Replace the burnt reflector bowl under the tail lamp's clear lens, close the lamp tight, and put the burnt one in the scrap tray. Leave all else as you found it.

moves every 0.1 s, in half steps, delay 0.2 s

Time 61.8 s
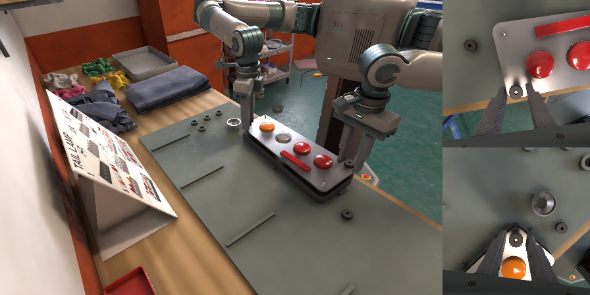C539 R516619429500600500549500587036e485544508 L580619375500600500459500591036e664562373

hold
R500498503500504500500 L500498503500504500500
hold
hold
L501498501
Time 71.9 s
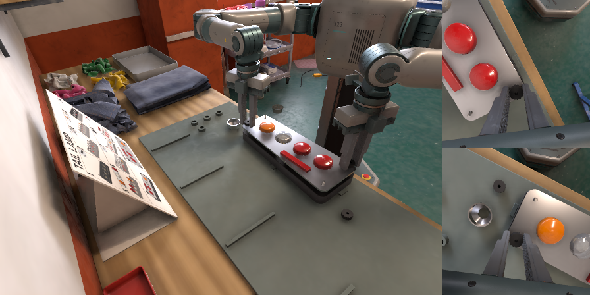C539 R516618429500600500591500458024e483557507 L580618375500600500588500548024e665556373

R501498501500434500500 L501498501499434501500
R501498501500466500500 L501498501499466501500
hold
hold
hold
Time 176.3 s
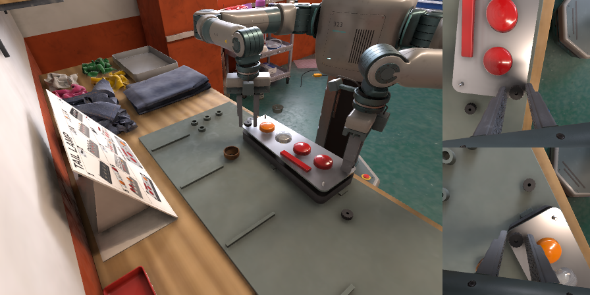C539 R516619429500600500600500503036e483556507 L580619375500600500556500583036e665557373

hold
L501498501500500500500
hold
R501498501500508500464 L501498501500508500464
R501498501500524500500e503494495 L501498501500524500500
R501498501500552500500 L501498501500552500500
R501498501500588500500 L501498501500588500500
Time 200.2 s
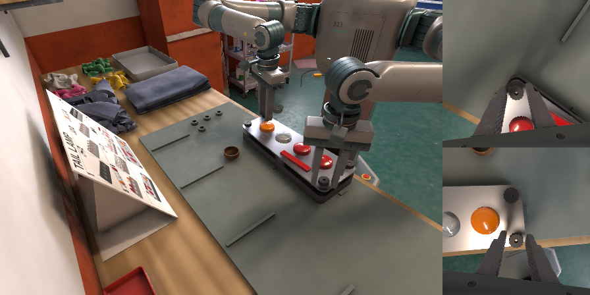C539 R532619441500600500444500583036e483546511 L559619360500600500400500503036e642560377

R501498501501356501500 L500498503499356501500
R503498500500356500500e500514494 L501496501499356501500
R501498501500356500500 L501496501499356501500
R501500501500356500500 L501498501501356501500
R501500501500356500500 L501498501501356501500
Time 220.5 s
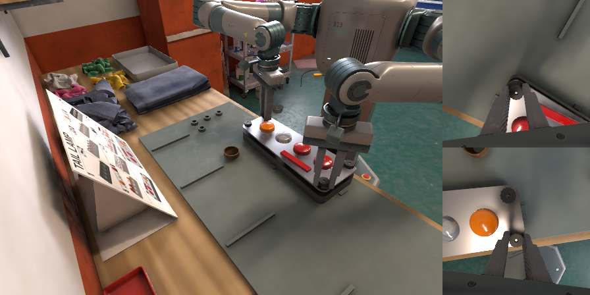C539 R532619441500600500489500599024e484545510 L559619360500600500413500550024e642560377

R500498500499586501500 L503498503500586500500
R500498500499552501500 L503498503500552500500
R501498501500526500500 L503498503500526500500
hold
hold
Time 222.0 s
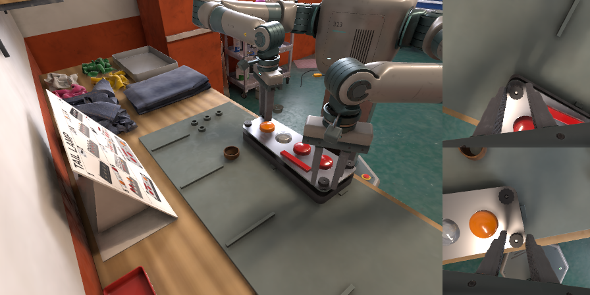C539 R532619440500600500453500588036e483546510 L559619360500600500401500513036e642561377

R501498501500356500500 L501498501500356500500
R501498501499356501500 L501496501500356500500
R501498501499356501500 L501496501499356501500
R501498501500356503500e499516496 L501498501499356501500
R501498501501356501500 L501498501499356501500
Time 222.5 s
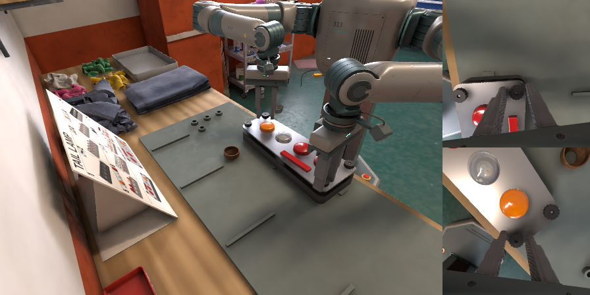C539 R532619441500600500400500501036e483550510 L559619360500600500440501420036e642560377

R501498501501356501500 L501498501500356500500
R501500501500356500500e499512499 L501498501500356500500
R501500501500356500500 L500498503500356500500
R501498501500356500500 L501498501499356501500
R501498501500356500500 L503498503499356501500
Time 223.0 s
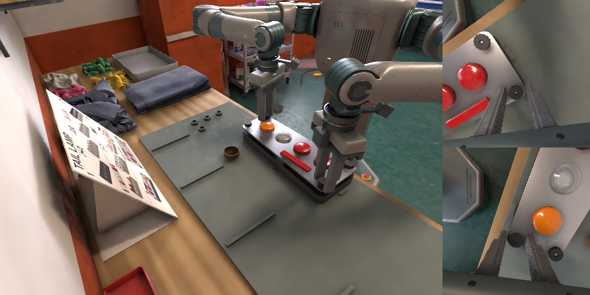C539 R532619440500600500451500413036e483553510 L559619360500600500542500409036e642560377

R501498501500356500500 L501498501499356501500
R501498501500356500500e499514499 L501498501500356500500
R501498501499356501500 L501498501500356500500
R501498501499356501500 L503498503500356500500
R501498501500356500500e499512499 L503496503500356500500e494494503
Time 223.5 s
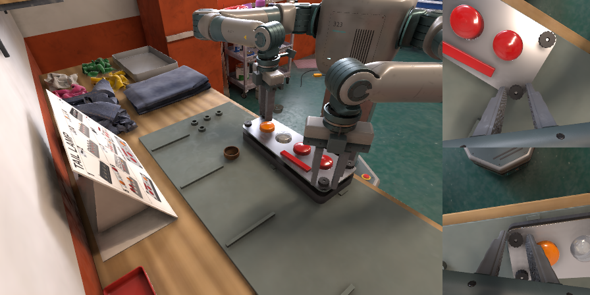C539 R532619440500600500552500415036e482556509 L559619360500600500600500493036e643560377

R501498501500356500500 L501496501500356500500
R501498501500362500500 L501496501500362500500
R501500501500372500500 L501500501500372500500
R501498501500402500500 L501500501500400500500
R501498501500434500500 L501498501500434500500
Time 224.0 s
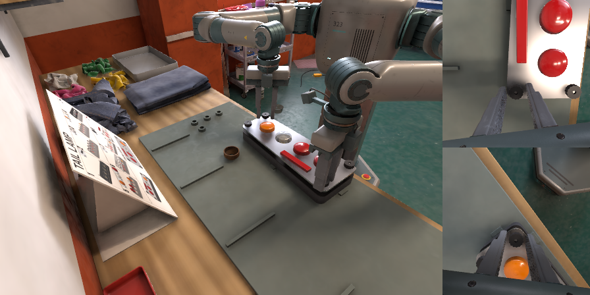C539 R532619440500600500600500502036e482558509 L559619360500600500557500582036e643559377

R501498501500466500500 L501498501500466500500
Re500498500
R501498501500496500500
hold
hold
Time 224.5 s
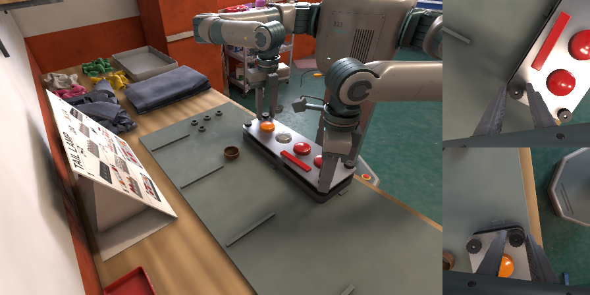C539 R532619440500600500595500531036e482559509 L559619360500600500531500595036e643559377

R501498501500518500464 L503498503500518500464
R501498501500540500500 L503498503500540500500
R501498501500576500500 L501498501500576500500
R501498501500608500500 L501498501500608500500
R501498501500630500500e501490499 L501498501500630500500
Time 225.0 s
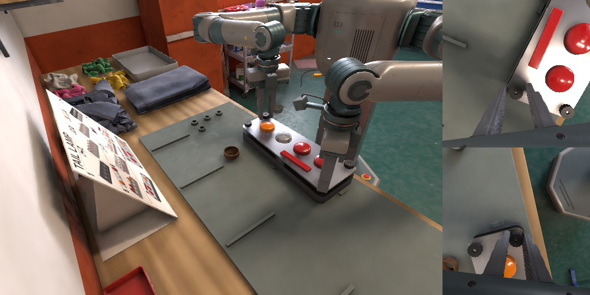C539 R532619440500600500599500511024e482558509 L559619360500600500550500587036e643559377

R501498501500640500500 L501498501499638501500
R501498501500642500500 L501498501500642500500
R501498501500644500500e501492499 L501498501500644500500
R501498501500644500500 L501498501500644500500
R501498501500644500500e500486503 L503498503500644500500
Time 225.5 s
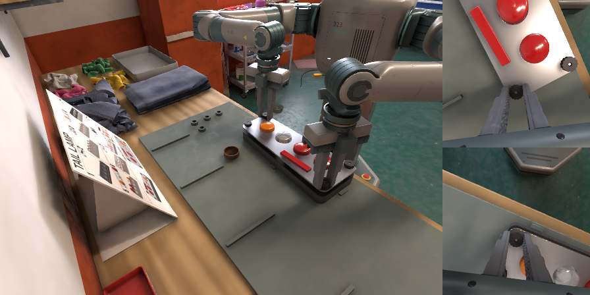C539 R532619440500600500563500422024e482556509 L559619360500600500600500505024e642560377

R501498501500644500500 L503498503500644500500
R501498501500644500500 L503498503500644500500
R503498500500644500500 L503498503500644500500
R503498500500644500500e501490499 L503498503500644500500
R503498500500644500500 L503498503500646500500
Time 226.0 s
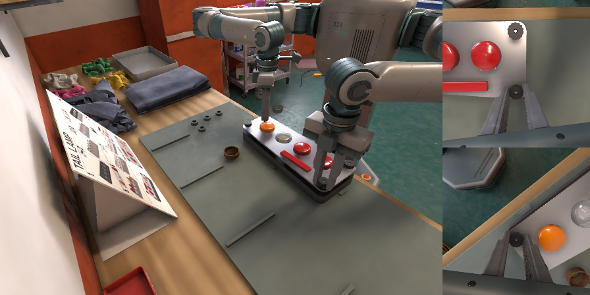C539 R532619441500600500462500407024e482554510 L559619360500600500553500415024e642560377

R503498500500646500500 L503498503500646500500
R503498500500646500500e503488497 L503498503500644500500
R503498500500644500500 L503498503500644500500
R501498499500644500500e503480500 L503498503500644500500
R500498500500644500500 L501498501500644500500
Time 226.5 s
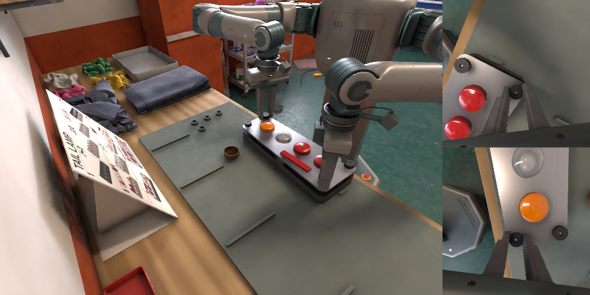C539 R532619441500600500401500489024e483551510 L559619360500600500451500413024e643560377

R501498501500646500500 L501498501500644500500
R501498501500646500500 L501498501500646500500
R501498501500648500500e503484500 L501498501500646500500
R501498501500648500500 L503498503499646499500
R501498501500646500500 L503498503499646499500
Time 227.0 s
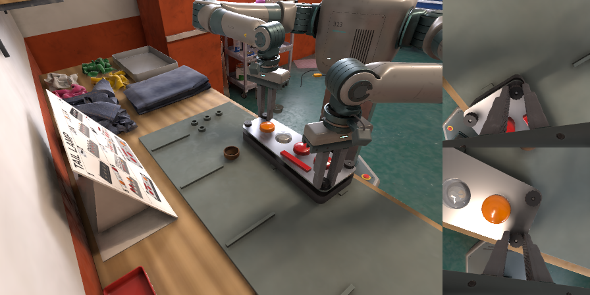C539 R532619440500600500441500581025e483547510 L559619360500600500400500500024e643561377

R503498500500640500500 L503498503500642500500
R501498501500632500500e504484499 L501498501500632500500
R501498501499600501500 L501498501500600500500
R501498501499568501500 L501498501500568500500
R501498501500536500500 L501498501500536500500
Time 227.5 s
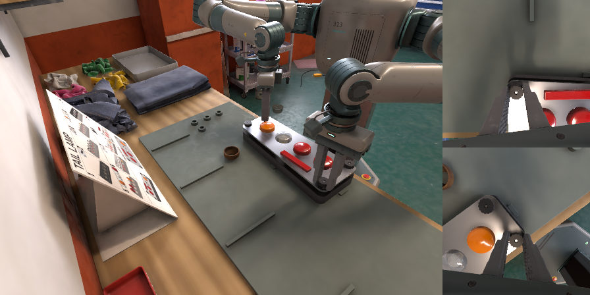C539 R532619441500600500534500594025e484543510 L559619360500600500443500582025e642561377

hold
R501498501500506500500
hold
hold
hold
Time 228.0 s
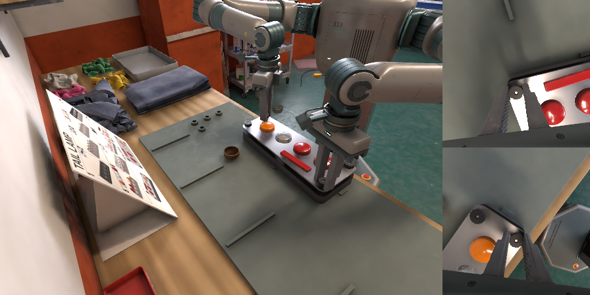C539 R532619441500600500548500588024e484542510 L559619360500600500456500590024e642561377

R501498501500502500518 L501498501500502500522
hold
hold
hold
R501494501 L501494501
R501486501 L501486501
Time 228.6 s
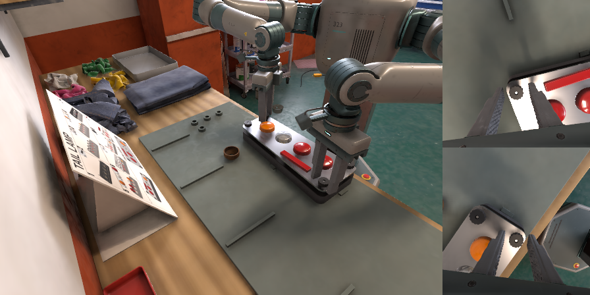C539 R532619441500600500549500587042e484542510 L559619360500600500457500590046e642561377

R501474501 L501474501
R501464501 L503462503
R497454505500496500500 L498458507500486497500
R489450512500486500500 L489462518505458493500
R473450524500472500500 L474470531508430488500
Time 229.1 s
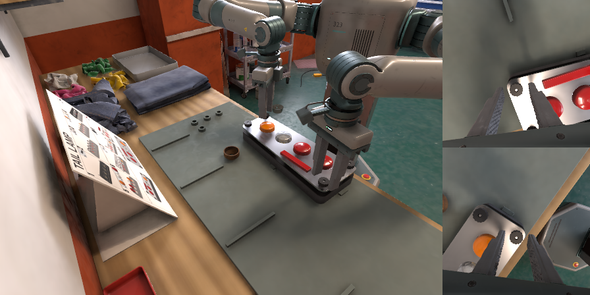C539 R532614441500600500548500588042e485540511 L559614360500600500456500590046e642558377

R452454543500454500500 L461476546512412486500
R432462561500436500500 L446482559515402487500
R415472576500416500500e466514600 L432488571516394488500
R408480583500402500500 L422494581520386490500
R406486584500396500500 L415498585524378494500
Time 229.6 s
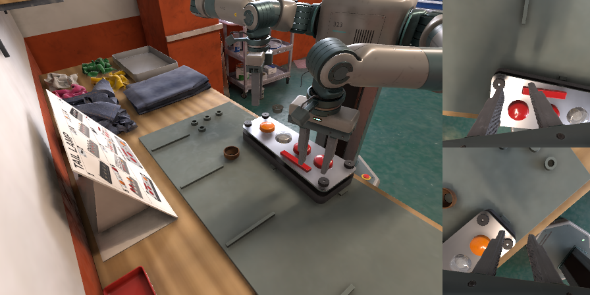C539 R521605450500600500514500599042e480539524 L550609369506599512412499547046e628555383

R414492577501400501500 L413502583526374499500e472510517
R429494564501414501500 L415504576525374504500e493512501
R446496551501430501500 L418506571524378508500e515516489
R463498536501450501500 L423508564522384513500
R475498526501466501500 L426510558520388517500
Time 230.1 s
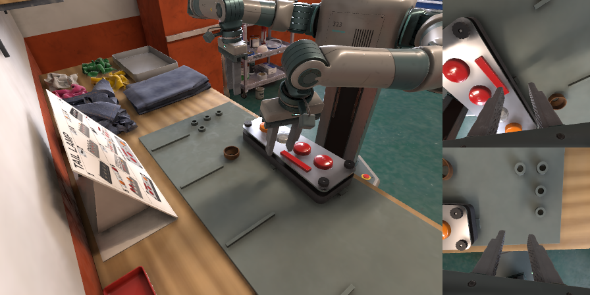C539 R503604465501600499448501586042e475545545 L531610386488595527409500459046e622558386

R483498518501480501500 L429510553517394519500
R492498510501488501500 L431512549513400521500
R497498505 L435512545510406520500
L441514542507410520500
L447514537505414520500e485500508
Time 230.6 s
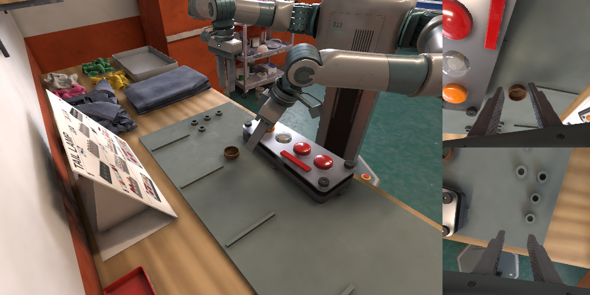C539 R499604468500600500434500575042e474546549 L515613397458590515464499407046e628560383

L451514533502418520500e468530515
Re499502496 L456516529499416520500e450568526
L461516522497410521500e434570538
L470512514495406521500e422540548
R503498500e500498497 L478508506490408519500e418512555
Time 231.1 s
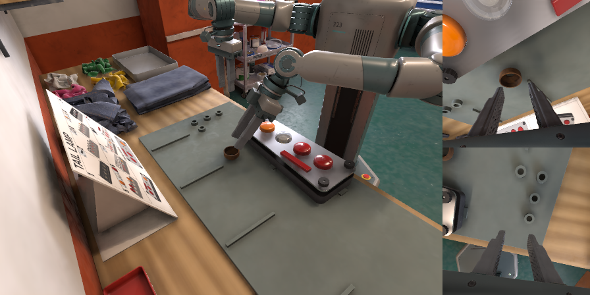C539 R498604468500600500434500575042e474546549 L504617403446583485527499404046e620567386

Re500496497 L490504504492430515500e434500549
L496500501492456510500
hold
hold
L504498499
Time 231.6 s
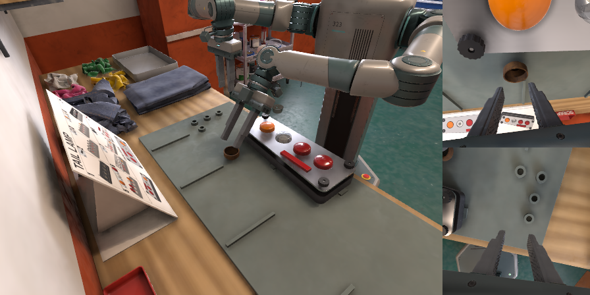C539 R498604468500600500434500575042e474546549 L500619404452577457567500426046e608568394

hold
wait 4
L504498499
R504498499 L506498497
hold
hold
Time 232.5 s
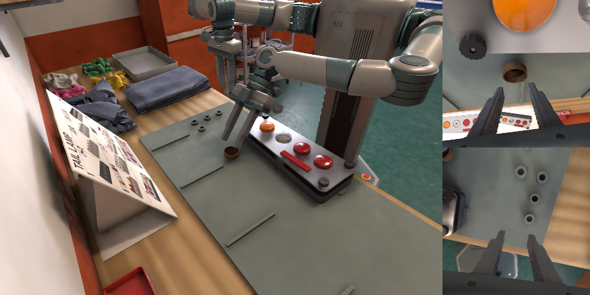C539 R498604468500600500434500575042e474546549 L501619404453576456567499426046e609568394

hold
hold
L503508500501500501522
L503522500
L503538500
L503546500500500500500
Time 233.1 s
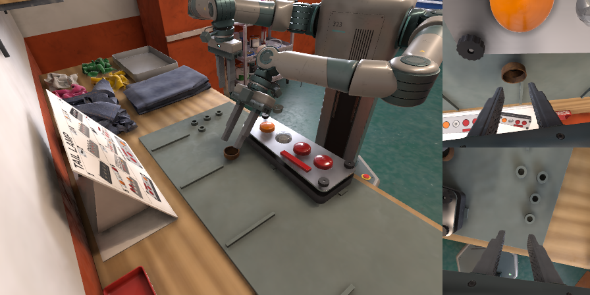C539 R499604468500600500434500575042e474546549 L501620404452576456567500426064e609569394

L503540500
L503532500
L503520500
hold
hold
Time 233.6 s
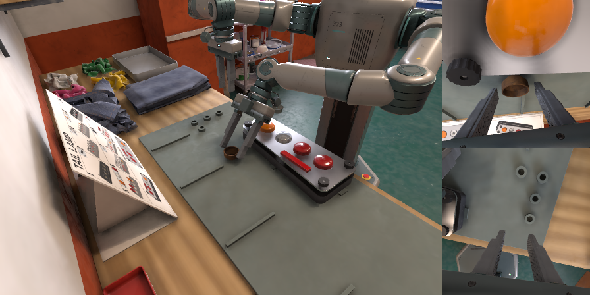C539 R499604468500600500434500575042e474546549 L501628404452577457567500426068e609575394

hold
hold
L501498501500500500478
hold
hold
L503498500
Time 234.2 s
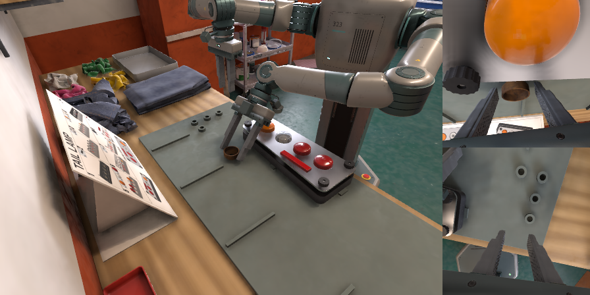C539 R499604468500600500434500575042e474546549 L501629404452577457567500426049e609575395

L503492500
L503478500
L503462500
L503446500
L509440495
L515440484
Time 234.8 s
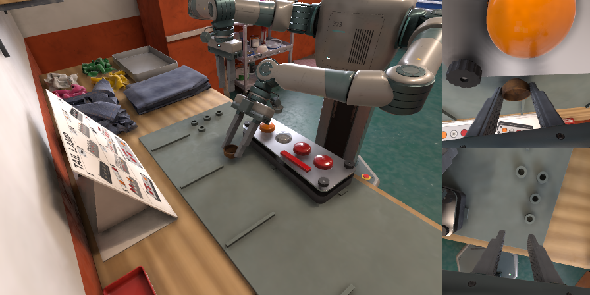C539 R499604468500600500434500575042e474546549 L501626404452576457567500426050e609572394

L527448465
L541454441
L557462420
L566468403e583482449
L572474395
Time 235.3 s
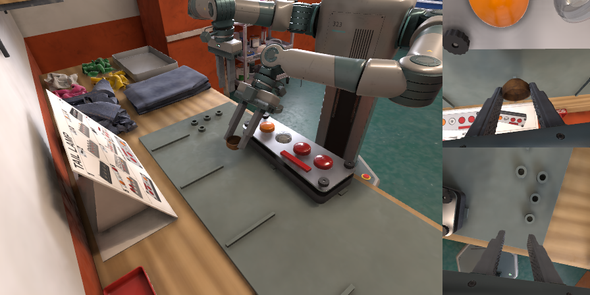C539 R499604468500600500434500575042e474546549 L506615397452576456567500426050e616566389

L577478391
L577484391
L577488388
L577492388
L580494388e594500470
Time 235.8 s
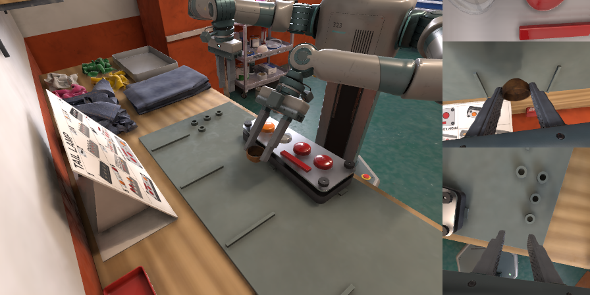C539 R499604468500600500434500575042e474546549 L521610374452576457567500426050e637565379

L577496391
L577498394
L569502403
L558504415
L546506435
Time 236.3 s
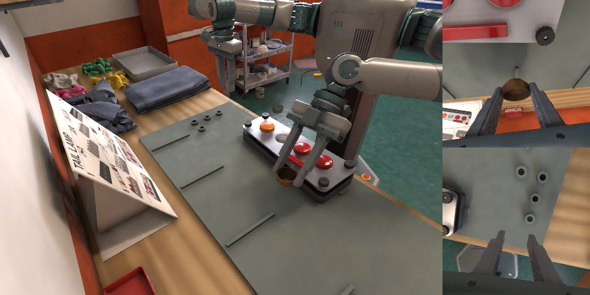C539 R499604468500600500434500575042e474546549 L537609351452577457567500426050e656565374

L534506454
L521504473
L512504486
L506502495
hold
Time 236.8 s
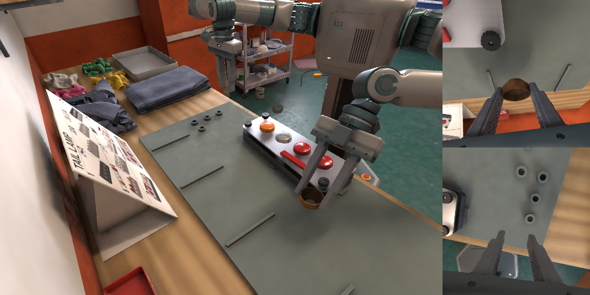C539 R499604468500600500434500575042e474546549 L545611339452577457567500426050e663567373

hold
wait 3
L500498503
hold
hold
hold
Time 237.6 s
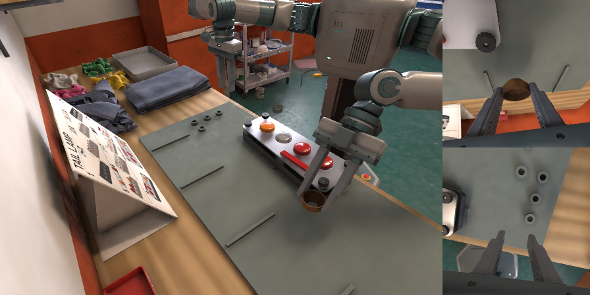C539 R499604468500600500434500575042e474546549 L546611339452577457567500426050e663567373

hold
B505499499
B514497496
B524494493
B533492491
B541490490
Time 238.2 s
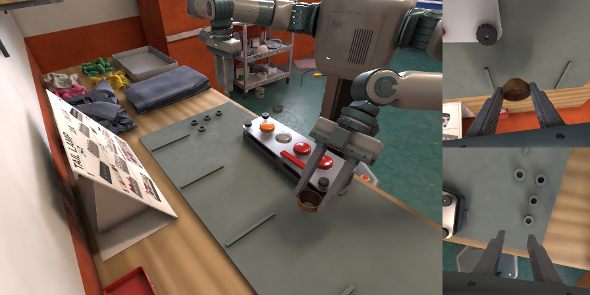C539 R494603466499600500435500576042e470546547 L540611337452576457566500425050e656567369

B546489488
B550488487
B551488486
B551488486
B549488487
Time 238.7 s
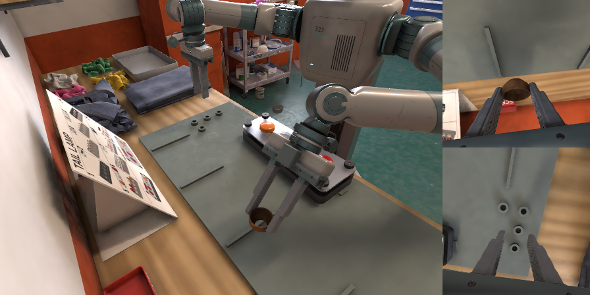C539 R470604457500600500439500579042e451546539 L510612325450577459563500422050e629567352

R503496503 B546489488
B540491490
B532493492
B523494494
B513497496
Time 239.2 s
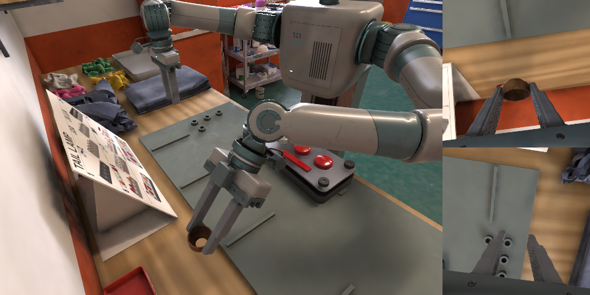C539 R448604449500600500442500582042e432546532 L482612316449577462560500420050e602567338

hold
hold
hold
hold
hold
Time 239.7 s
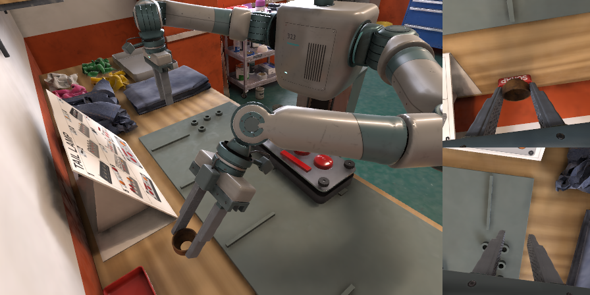C539 R446603449500600500443500582042e430545532 L479611316448576462559500419050e599567336

hold
hold
hold
hold
hold
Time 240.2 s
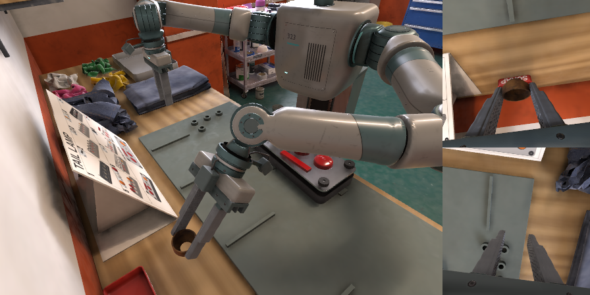C539 R446604449500600500443500582042e430546531 L479611315448577462559500419050e598567336

L489500494
L475500485
L456500472
L440502463
L421506450
